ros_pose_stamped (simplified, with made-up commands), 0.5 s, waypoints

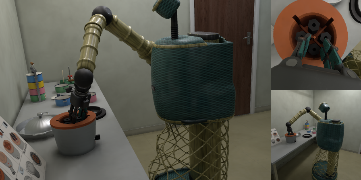R 666 216 169, 21 -38 -90, -87 -49 0, 41. Base. Camera 686 1503 639, -23 -93 -27, -96 26 -8
pose: {position: {x: 0.6663, y: 0.2162, z: 0.1688}, orientation: {x: 0.840, y: -0.493, z: 0.195, w: 0.114}}
gripper: {position: 0.0414}
base: {forward: 0.0000, left: 0.0000, turn_left: 0.000}

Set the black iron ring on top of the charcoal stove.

pose: {position: {x: 0.6589, y: 0.1946, z: 0.2279}, orientation: {x: 0.862, y: -0.459, z: 0.191, w: 0.104}}
gripper: {position: 0.0344}
